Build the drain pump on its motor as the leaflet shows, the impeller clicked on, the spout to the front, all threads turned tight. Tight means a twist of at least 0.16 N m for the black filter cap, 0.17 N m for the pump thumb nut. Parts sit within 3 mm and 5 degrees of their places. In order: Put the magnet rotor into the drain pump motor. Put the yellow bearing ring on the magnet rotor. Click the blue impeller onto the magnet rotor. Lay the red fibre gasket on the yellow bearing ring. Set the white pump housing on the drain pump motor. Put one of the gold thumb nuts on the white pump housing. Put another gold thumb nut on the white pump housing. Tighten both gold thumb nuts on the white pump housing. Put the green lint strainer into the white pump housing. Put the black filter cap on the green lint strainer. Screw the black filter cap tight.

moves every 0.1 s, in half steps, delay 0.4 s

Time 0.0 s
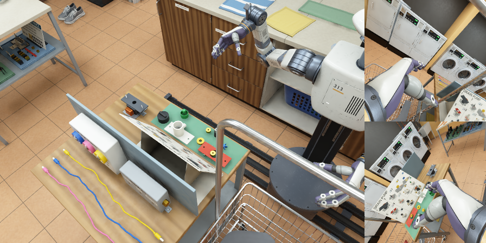C552 R535711502478537410408523532096t515488623i521606624m504606625r487607622l472604602e598764556 L590708345407532517519503598096t515512623i521394624m504394625r487393622l472396602e675768351

hold
R500496500 L500496500
R500486500e500486500 L500486500e500486500
R500474500e502474500 L500474500e500474500
R500462500e500462500 L500460500e500462500
R500452500e496452501 L502450500e496452497
R500446500e493448503 L500446500e494448497
R500448500e495450503 L500450500e496450497
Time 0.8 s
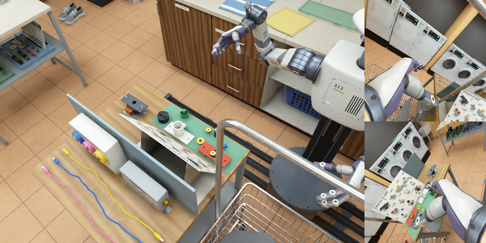C552 R535708502478537410408523532096t515488623i521606624m504606625r487607622l472604602e598762556 L590706345407532517519503598096t515512623i521394624m504394625r487393622l472396602e675767350

R500454500e498456502 L500456500e498456500
R500460500e502460498 L500460500e502460500
R500460500e502460498 L500460500e502460502
R500458500e502458498 L500460500e502458500
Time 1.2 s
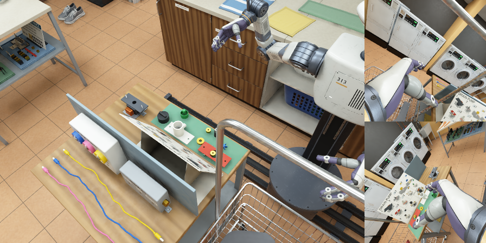C552 R535698502478537410408523532096t515488623i521606624m504606625r487607622l472604602e597753556 L590696345407532517519503598096t515512623i521394624m504394625r487393622l472396602e674758350

R500456500e500458500 L500456500e500456500
R500456500e500456500 L500456500e500456500
R500456500e500456500 L500454500e498456500
R500456500e500456500 L500456500e500456500
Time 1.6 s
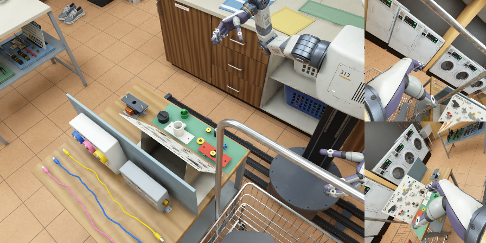C552 R535691502478537410408523532096t515488623i521606624m504606625r487607622l472604602e597744556 L590688345407532517519503598096t515512623i521394624m504394625r487393622l472396602e674749350

R500458500e500458500 L500458500e502458500
R500458500e502458498 L500460500e502458500
R500464500e507462497 L500464500e506462503
R500474500e511472496 L500474500e509472506
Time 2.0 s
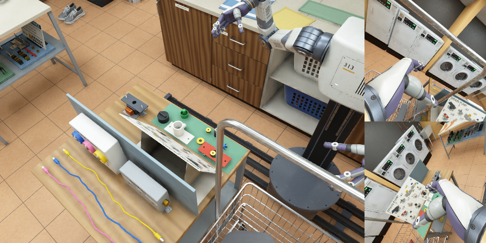C552 R535681502478537410408523532096t515488623i521606624m504606625r487607622l472604602e597735556 L590679345407532517519503598096t515512623i521394624m504394625r487393622l472396602e674740350

hold
hold
R500500500
hold
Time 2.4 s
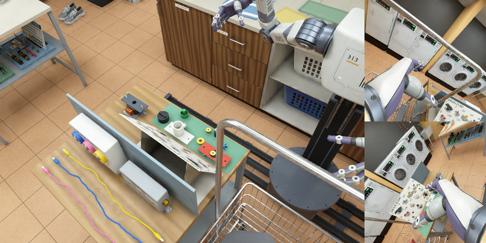C552 R535672502478537410408523532096t515488623i521606624m504606625r487607622l472604602e597726556 L590670345407532517519503598096t515512623i521394624m504394625r487393622l472396602e675731350

hold
hold
hold
Li498500500m500512501r500507501l500501500
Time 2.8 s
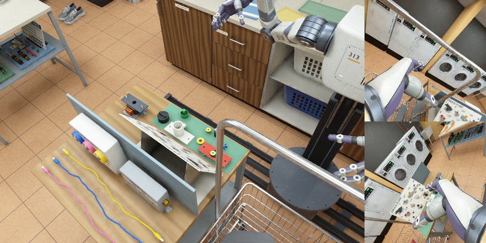C552 R535672502478537410408523532096t515488623i521606624m504606625r487607622l472604602e598725556 L590670345407532517519503598096t515512623i521394624m504394625r487393622l472396602e676730351

Li496500500m500543488r500533498l502518507
Li495500500m501559464r502562474l505549500
Lm502545454r502556453l507563475
Li498500500m502521464r503532451l505545455
Lm501505484l503517458
Lm501502493r500501490l500501479
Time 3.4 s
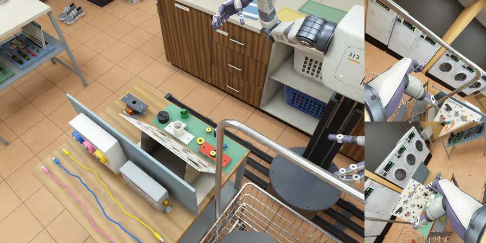C552 R535672502478537410408523532096t515488623i521606624m504606625r487607622l472604602e598725556 L590669345407532517519503598095t515512623i519394624m504410625r487404623l472400604e675729351

Lm500500496l501500496
Rm500499500 Lm500500497r500500498l501500498
Ri498500500m500488501r500494501l500499500
Ri496500500m500457488r500467498l502482507 Lr500500498
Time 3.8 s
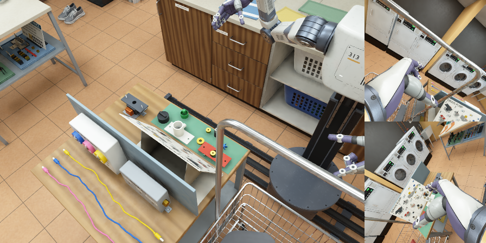C552 R535672502478537410408523532096t515488623i521606624m504606625r487607622l472604602e598724556 L590669345407532517519503598072t515512623i516395624m506456579r490460572l478462567e675729351

Ri495500500m502442464r502438474l505451500 Lr500500498l500500499
Rm502455454r502444453l507437475
Ri498500500m502479464r503468451l505454452
Rm501495484r502492471l503482460 Lr500499499
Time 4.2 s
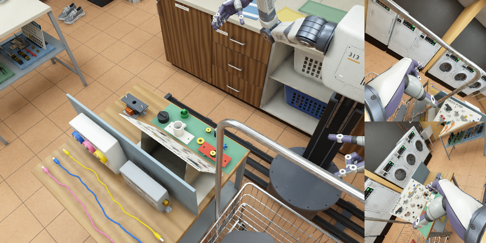C552 R535672502478537410408523532096t515488623i521606624m504604626r487606622l472604602e598724556 L590669345407532517519503598072t515512623i516395624m506456575r490460568l479461561e675729351

Rm500498493r500499490l500500480
Rm500500496l501501496
R495508495502498500500t500510501i499490501m500500497r500501496l501501497 L503510496500502498500t500490501i499510501
R488522486504492499500t500512501i499489501 L510534487501506492500t500488501i499511501
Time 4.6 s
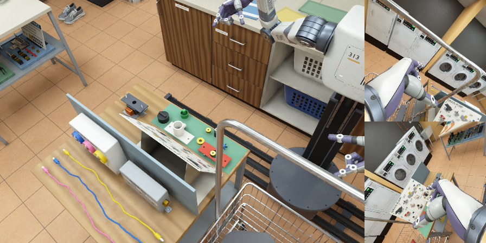C552 R535672502478537410408523532072t515488623i516604624m506545582r490541580l478539582e598724556 L590669345407532517519503598072t515512623i516395624m506456575r490461567l479461560e675729351

R480536475504484499500t500514501i500487501 L520558479500508486500t500487501i500513501
R475546466506480499500t500512500i500487500l500500499 L526576474501510482500t500488500i500513500
R474554457508478499500t500513500i500487500 L532584475501514482500t500487500i500513500
R476560450510474500500t500513500i500488500 L540592476501516482500t500487500i500512500
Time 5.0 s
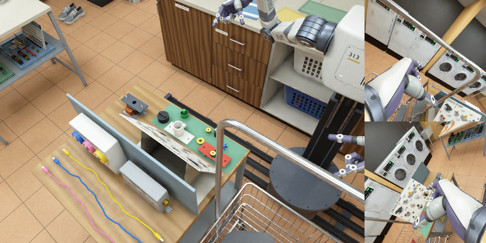C552 R535672502478537410408523532069t515490624i515603625m506544575r490540569l479538562e598725556 L590670345407533518520503598069t515510624i515397625m506456575r490460566l479461560e676730351

R476564444510472502500t500512500i500488500 L548594477501516482500t500488500i500512500
R479570438508470503500t500510500i500495500 L554596480499518482500t500489500i500505500
R483574428510468504500t500503500i500495500 L561596483499520484500i500505500
R488576421509466506500t500502500i500497500 L567594486498520486500t500498500i500503500
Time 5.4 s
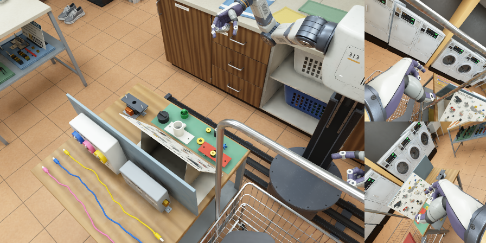C552 R530681495491541409405523520043t515507624i515585625m506544575r490540566l479539560e598727554 L595685341413543525527500596043t515494624i515415625m506456575r490460566l479461560e688735352

R495576416509464506500t500499500i500499500 L572590491498518488500t500502500i500501500
R502578411507462507500t500507499i500493499m500500499r500500499l500500499 L576586494496518489500t500495499i500507499m500500499r500500499l500499499
R508576408507460509500t500502500i500498500m500500499r500500499l500501500 L579580498495518491500t500499500i500501500m500500499r501500500
R517574405506460511500t501507499i501493499l500500499 L581572501495518493500t500493499i500506499r500500499l500500499
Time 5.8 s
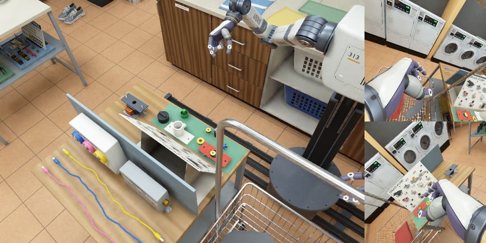C552 R527696482510547412402521500026t515519624i515576625m506544574r490540566l479539560e596730551 L606705337423553535539496592025t515480624i515424625m506457575r490460566l479461560e708740356

R523570404506462513500t500499500i500502500m500500501r500500501l500500501 L579562502495516493500t500501500i500498500m500500501r500500501l500500501
R531566406506462515500 L577554502493516495500m500500501
R536562411504462515500 L572544505492514497500
R540558415504462515500 L566538506492512497500
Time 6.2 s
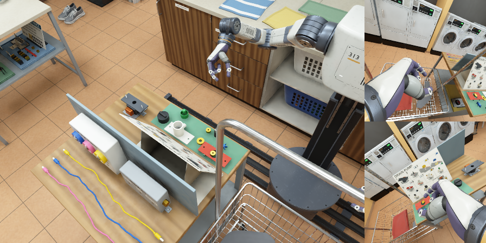C552 R528712464531553421405517474020t515522624i515571625m506543574r490540566l479539559e592731549 L622723336432560543550495586020t515478624i515429625m506457574r490460566l478461559e730741365

R541552421502466512500 L560530505494512499500
R542546428500468512500 L552524504494510499500
R541540434500470512500 L540516502494506499500r500500499
R539534443500474512500 L520508503
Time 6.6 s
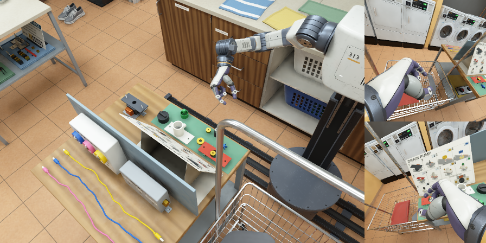C552 R534726445546559434414509449021t515522624i515572625m506543574r490540566l479539560e584732545 L638734337440564547559497580021t515478624i515428625m506457574r490460567l478461560e745739375

R529524460500482510500 L504502501500502500500
R515512480
R503502494500498502500
hold
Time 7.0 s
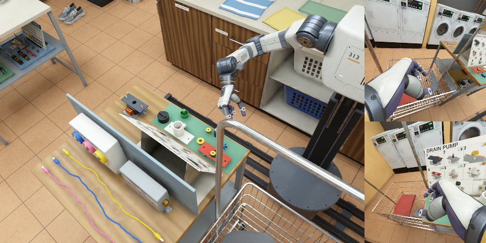C552 R542736432554564445427504432021t515522624i515572625m506543575r490540567l479539560e577733539 L648739338443567548564500577021t515478624i515428625m506457574r490460567l478461560e753737382

hold
B500499500
L500500500 B500495500
B500489500
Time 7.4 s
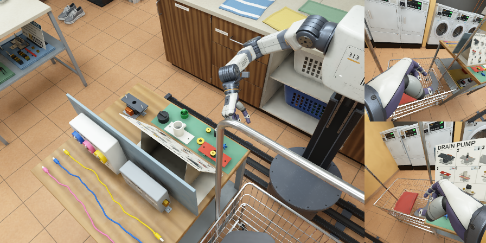C552 R547740425556567452435500424021t515522624i515572625m506543575r490540567l479539560e574734536 L650740338444567549565500576021t515478624i515428625m506457574r490460566l478461560e753737382

B500482500
B500475500
R497502504 B500469500
B500464500
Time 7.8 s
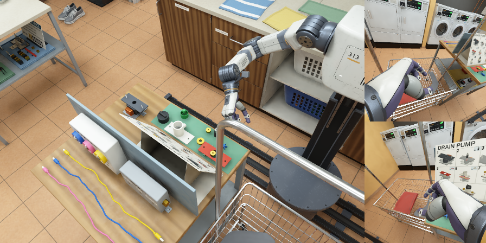C552 R547740426556567452435500424021t515522624i515572625m506543575r490540567l479539560e574734537 L650740338443567549565500576021t515478624i515428625m506457574r490460566l478461560e752737383

B500458500
B500453500
B500448500
B500445500
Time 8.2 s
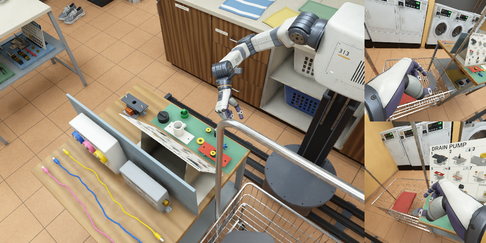C552 R539740432556567451435500424021t515522624i515572625m506543575r490540567l479539560e566734543 L642740345443567549565500576021t515478624i515428625m506457574r490460566l478461560e745737389

B500441500
B500437499
B500434499
B501431500
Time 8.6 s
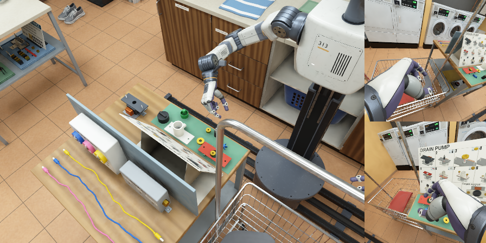C552 R526740443556567451435500424021t515522624i515572625m506543575r490540567l479539560e551734556 L629740356443567549565500576021t515478624i515428625m506457574r490460566l478461560e730737402

B501430500
B500428500
B500427500
B500427500
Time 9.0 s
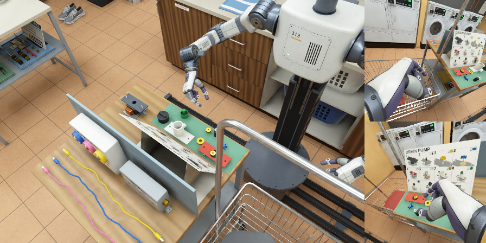C552 R503740463556567451435500424021t515522624i515572625m506543575r490540567l479539560e530734574 L606740375444567549565500576021t515478624i515428625m506457574r490460566l478461560e709737420

B500428500
B500428500
B500429500
B501431500
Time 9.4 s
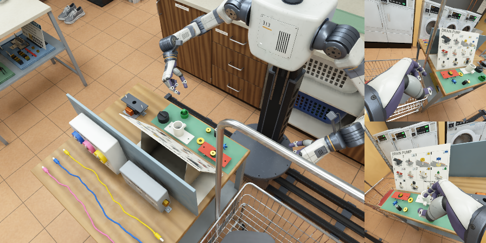C552 R479740484556567451435500424021t515522624i515572625m506543575r490540567l479539560e506734595 L582740396444567549565500576021t515478624i515428625m506457574r490460566l478461560e685737440

B501434499
B500437499
B500441500
B500444500
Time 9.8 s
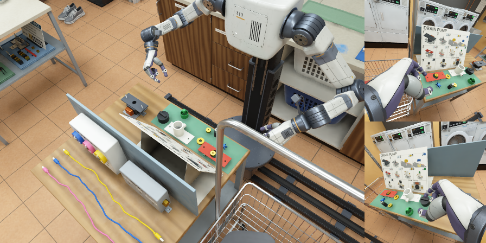C552 R458740502556567451435500424021t515522624i515572625m506543575r490540567l479539560e483734615 L561740414444567549565500576021t515478624i515428625m506457574r490460566l478461560e661737461

B500449500
B500453500
B500458500
B500464500
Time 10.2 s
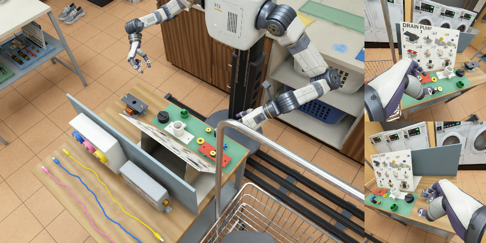C552 R434740523556567451434500424021t515522624i515572625m506543575r490540567l479539560e462734633 L536740435444567549565500576021t515478624i515428625m506457574r490460566l478461560e640737479

B500471500
B500476500
B500482500
B500488500
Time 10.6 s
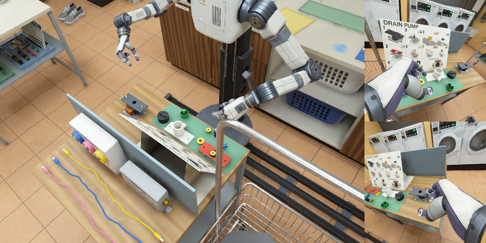C552 R418740536556567451434500424021t515522624i515572625m506543575r490540567l479539560e446734647 L521740448444567549565500576021t515478624i515428625m506457574r490460566l478461560e624737492

hold
hold
hold
hold
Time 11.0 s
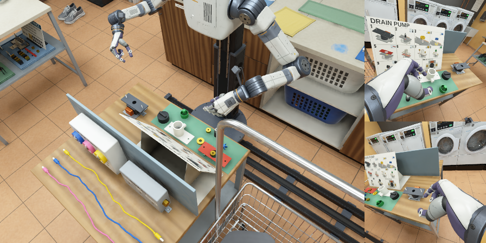C552 R410740543556567451434500424021t515522624i515572625m506543575r490540567l479539560e438734654 L512740455444567549565500576021t515478624i515428625m506457574r490460566l478461560e616737500

hold
hold
L511516494498490498500i500499500
L527536482497480495500t501491499i501508499m500500499r500500499l501500499
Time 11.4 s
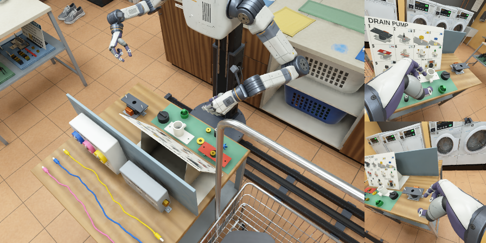C552 R410740544556567451434500424021t515522624i515572625m506543575r490540567l479539560e437734655 L512740456444567549565500576021t515478624i515428625m506457574r490460566l478461560e615737500

L543556470497470493500t500497500i500503500m500499500r500500501l501500500
L550566463495464493500t501491499i501508499m500500499r500500499l501500499
L552572464495462491500t501480495i502519495m500500497r500500497l500500497
L548568467495464491500t500497500i500503500m500501500r500500499l500500499
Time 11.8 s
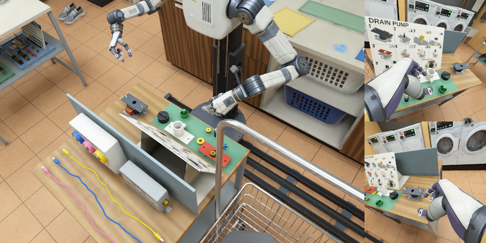C552 R409740544556567451434500425021t515522624i515572625m506543575r490540567l479539560e437734655 L512741455443567547564500577021t515478624i515427625m506457574r490460566l478461560e615737501

L539554472497470493500t499508502i499493502m500500501r500500501l500500501
L529540480497478493500t499514503
L516522488
hold
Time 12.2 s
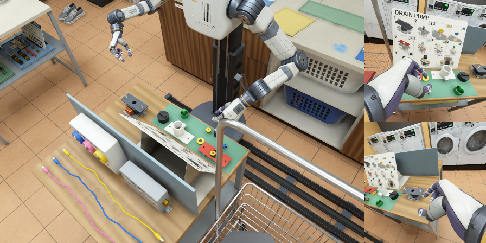C552 R409740544556567451434500424021t515522624i515572625m506543575r490540567l479539560e437734655 L520752449438571533547500588012t516471623i516434624m506456574r490460566l479461559e618740514

hold
hold
hold
L490516502
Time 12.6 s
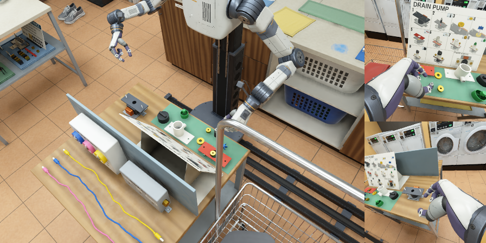C552 R409740544556567451434500424021t515522624i515572625m506543575r490540567l479539560e437734655 L528763443436574519529500596016t515475624i516431625m506457574r490460566l479461560e617742521

L481532505
L477542506502498500500
L477540504
L479534505
L485528506
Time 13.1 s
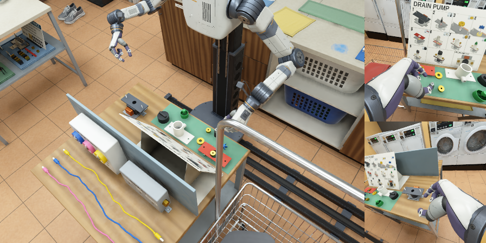C552 R409740544556567451434500424021t515522624i515572625m506543575r490540567l479539560e437734655 L527764443436575519529500596017t515475624i516431626m506457574r490460566l479461560e616743521

L491516503
L496506499
hold
hold
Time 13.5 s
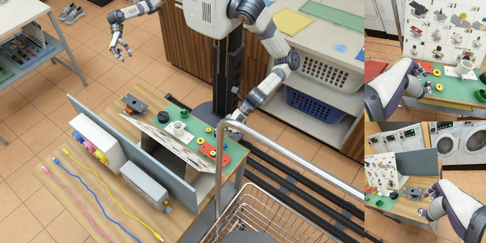C552 R409740544556567451434500424021t515522624i515572625m506543575r490540567l479539560e437734655 L523772444436574520528499596017t515475624i516431626m506457574r490460566l479461560e612746523

hold
L502500500
L504500501
hold
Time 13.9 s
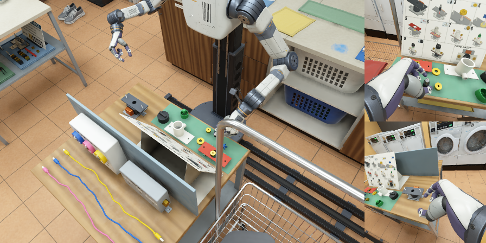C552 R409740544556567451434500424021t515522624i515572625m506543575r490540567l479539560e437734655 L521774445436574519528499596017t515475624i516431626m506457574r490460566l479461560e611747523

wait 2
Lt500495500i500505500
hold
Lt500495500i500505500
Lt500496500i500506500
Lt500496500i500505500
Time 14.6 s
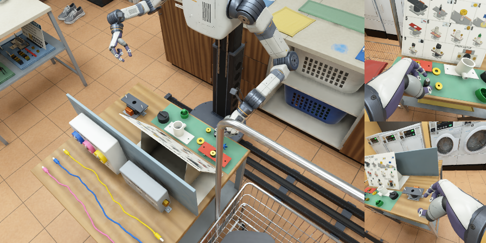C552 R409740544556567451434500424021t515522624i515572625m506543575r490540567l479539560e437734655 L522774445436574519528499596017t515475624i516431626m506457574r490460566l479461560e611747523

Lt500496500i500506500
Lt500496500i501506500
Lt500496500i501506500
Lt500498499i501504498
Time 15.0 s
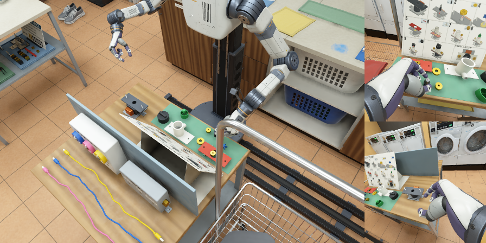C552 R409740544556567451434500424021t515522624i515572625m506543575r490540567l479539560e437734655 L522774445436574519528499596009t515470624i516436626m506457574r490460566l479461560e611747523

Lt500493498i501508497m500500498r500500499l500500498
Lt501488496i502511495m500500497r500500497
Lm500500497l501500497
Lt501488496i501511496m500500497r500500497
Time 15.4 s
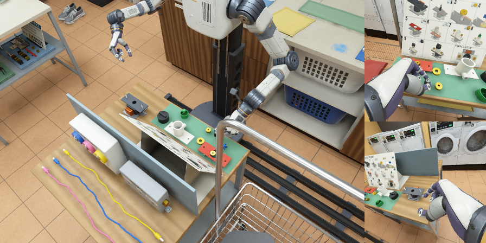C552 R409740544556567451434500424021t515522624i515572625m506543575r490540567l479539560e437734655 L522774445436574519528499596003t515467625i516441627m506457574r490460566l479461560e611747523

Lm500500497r500500497l501499498
L500484500m500500497l500500498
L500454500m500500497r500500497l500500498
L489422504500502502500
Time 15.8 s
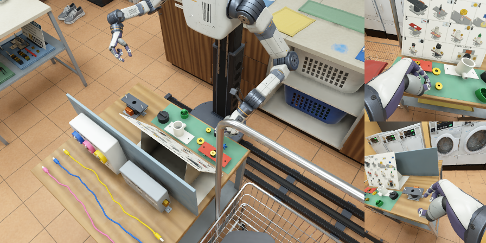C552 R409740544556567451434500424021t515522624i515572625m506543575r490540567l479539560e437734655 L522774445436574519528499596002t515466624i517442625m506456571r490460563l479461558e611747523

L470400513500506502500t502489497m500500497r500499497l500499498
L441406525500510500500
L411432539500514498500
L389464549500518500500m500500497r499499498l500499498e435526447
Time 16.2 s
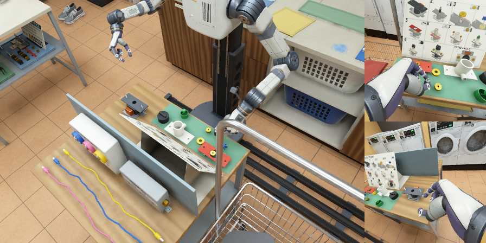C552 R409740544556567451434500424021t515522624i515572625m506543575r490540567l479539560e437734655 L522770445436574519528499596002t515466624i516442625m506456568r490460560l479460555e612746522

L378482554500522500500e420532455
L378494556500522500500e413532460
L378498556500520500500m500499499r500498499
L378500556500520502500
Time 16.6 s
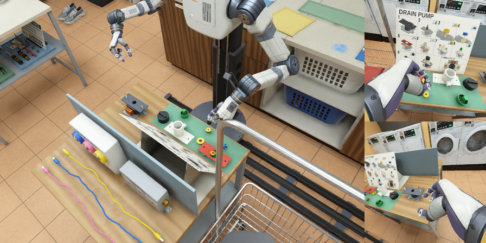C552 R410740544556567451434500424021t515522624i515572625m506543575r490540567l479539560e437734655 L511753450437574523534499594002t515466624i516442625m507456565r490459558l479459553e608747513

L378498554500520502500
L378500556502520500500
L378498556500520500500
L378498556500520500500
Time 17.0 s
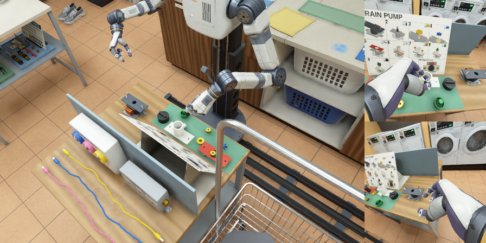C552 R409740544556567451434500424021t515522624i515572625m506543575r490540567l479539560e437734655 L486751461442574532548499588002t515466624i516442625m507456563r490458556l478458551e591753504

L378498554500520500500
L378500554500520500500e405480471
L378500556500522502500e418462445
L387508551500520502500e432450431
